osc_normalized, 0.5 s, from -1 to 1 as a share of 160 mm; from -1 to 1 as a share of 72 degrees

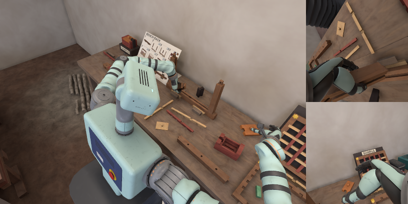R 537 -329 341, 47 67 -57, 82 -58 0, 70, tips 12 -2 105, 20 81 105, 5 81 105. L 644 235 140, 75 -4 -66, 56 56 60, 28, tips 13 -19 104, 20 -58 105, 6 -60 105. Base. Camera -130 -373 1001, 45 52 -72, 75 -66 0

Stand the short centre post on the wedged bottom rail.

[0.000, 0.000, 0.000, 0.000, 0.000, 0.000, -0.74, 0.000, 0.000, 0.000, 0.000, 0.000, 0.000, 0.000, 0.000, 0.000, 0.245, -0.203, 0.102, -0.336, -0.010, 0.339, 0.68, 0.000, 0.000, 0.000, 0.000, 0.000, 0.000, 0.000, 0.000, 0.000, 0.000, 0.000, 0.000]
